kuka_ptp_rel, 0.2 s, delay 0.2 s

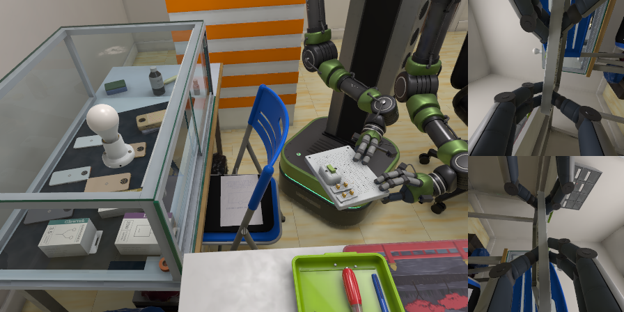R joints -68 12 78 -60 -67 63, 479 247 700, 95 23 21, -25 16 95, 0, tips 0 -9 143, 12 8 146, -12 4 145. L joints 44 -4 94 66 -80 -87, 527 328 697, 77 -57 29, 24 -16 -96, 0, tips 0 7 143, 12 -8 146, -12 -8 146. Torso joints 375. Camera 1120 434 1303, -50 -53 -69, -69 72 -6

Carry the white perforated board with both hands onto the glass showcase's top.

R: PTP_REL {A1 1.08, A2 1.83, A3 5.60, A4 1.37, A5 -4.55, A6 -6.25}
R: GRIP(0.4)
L: PTP_REL {A1 -1.95, A2 2.73, A3 5.30, A4 -0.46, A5 -2.74, A6 7.67}
